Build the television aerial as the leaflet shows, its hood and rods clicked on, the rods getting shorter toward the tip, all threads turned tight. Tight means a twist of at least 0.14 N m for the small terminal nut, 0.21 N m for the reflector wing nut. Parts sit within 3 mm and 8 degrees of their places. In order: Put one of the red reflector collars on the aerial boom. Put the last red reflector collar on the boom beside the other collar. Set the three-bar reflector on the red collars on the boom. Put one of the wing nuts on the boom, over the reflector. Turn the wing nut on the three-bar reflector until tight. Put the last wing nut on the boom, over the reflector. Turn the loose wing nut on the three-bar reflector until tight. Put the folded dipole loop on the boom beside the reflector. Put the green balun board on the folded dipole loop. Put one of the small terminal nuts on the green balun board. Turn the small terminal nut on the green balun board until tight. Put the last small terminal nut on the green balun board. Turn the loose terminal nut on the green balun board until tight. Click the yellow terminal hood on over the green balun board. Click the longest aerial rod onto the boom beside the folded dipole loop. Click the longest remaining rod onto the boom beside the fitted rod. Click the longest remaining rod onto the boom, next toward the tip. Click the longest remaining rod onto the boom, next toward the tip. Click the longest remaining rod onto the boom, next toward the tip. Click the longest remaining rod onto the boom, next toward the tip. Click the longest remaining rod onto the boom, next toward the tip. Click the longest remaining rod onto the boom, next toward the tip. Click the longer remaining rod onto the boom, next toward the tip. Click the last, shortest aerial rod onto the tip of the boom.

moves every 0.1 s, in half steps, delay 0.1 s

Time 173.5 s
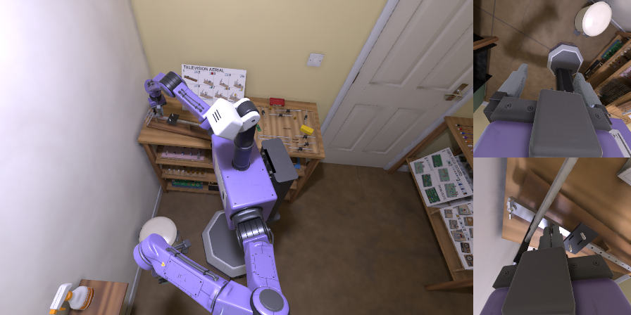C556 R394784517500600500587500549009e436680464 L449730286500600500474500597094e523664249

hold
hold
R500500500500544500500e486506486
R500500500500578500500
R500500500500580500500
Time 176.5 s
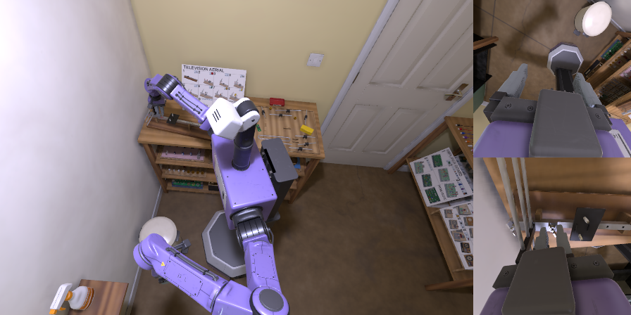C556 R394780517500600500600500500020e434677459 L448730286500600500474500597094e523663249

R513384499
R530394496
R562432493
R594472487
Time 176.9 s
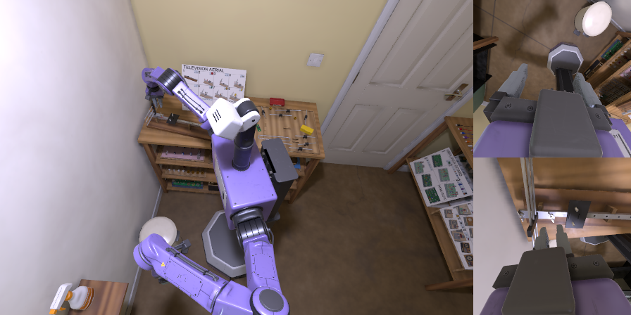C556 R395764517499600500600501500020e438669456 L449730286500600500474500597094e523663249

R623516484e534450481
R640542481
R647558480
R650562480
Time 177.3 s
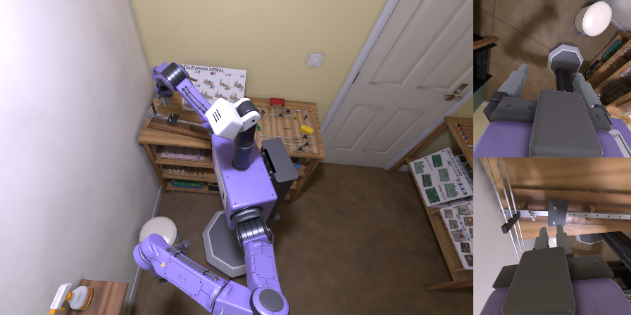C556 R415764514499600500600501500020e445659453 L449730286500600500474500597094e523663249

R652564478
R652564478
R647564477
R636562480
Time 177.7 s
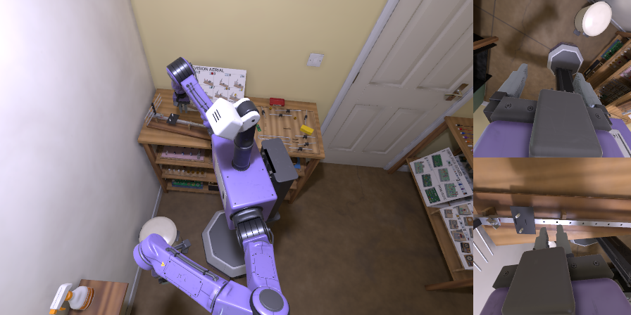C556 R438774511499600500600501500020e453656459 L449730286500600500474500597094e523663249

R604560483
R568556490
R535540494
hold
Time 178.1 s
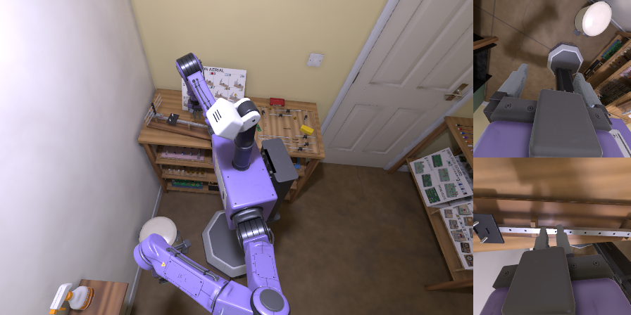C556 R454782509499600500600501500020e457657465 L449730286500600500474500597094e523663249

R504508499501500499500
hold
hold
hold
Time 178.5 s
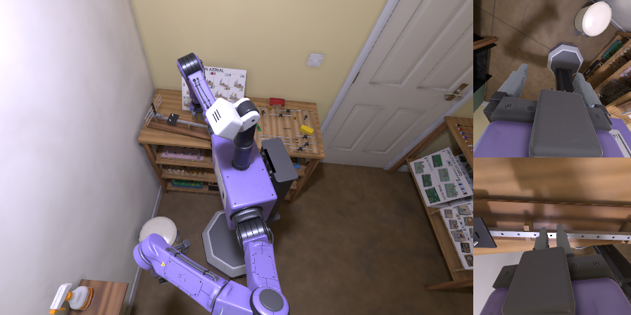C556 R455785509500600500600500500020e458658466 L449730286500600500474500597094e523663249

hold
R500500500 B501500494
B502500482
B503500468
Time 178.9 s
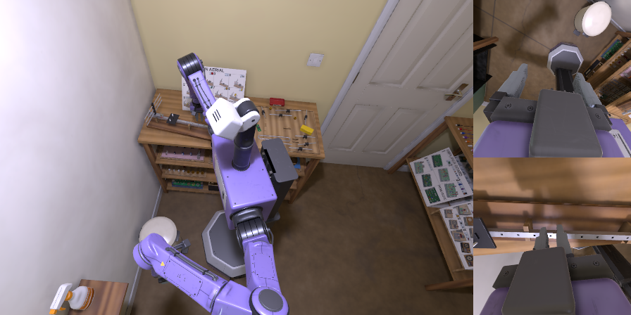C556 R458785510500600500600500498020e459658468 L447730287500600500476500597094e521663249

R501500501 L499500501 B504500456
R503502503 L499500504 B506500445
B507500435
B507500428
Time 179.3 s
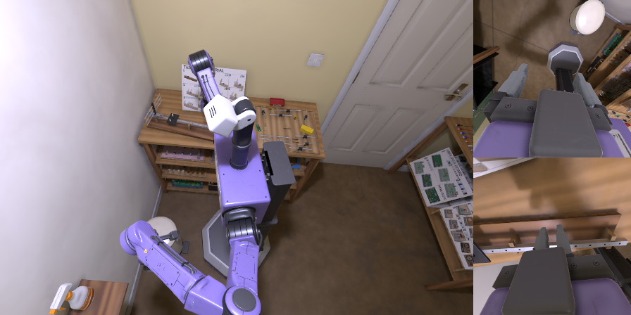C556 R477785518500600500599500484020e472658476 L433730299500600500491500600094e500663250

R501500501 L499500501 B508499423
B508499420
B508499419
B508499421
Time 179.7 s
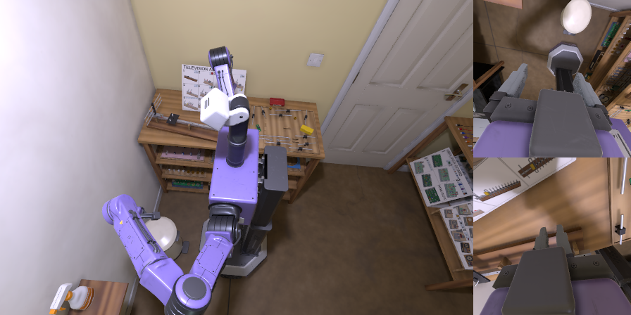C556 R505785524500600500593500464020e489658483 L418730318500600500511500599094e478663256

B508499425
B507499431
B506500439
B506500448
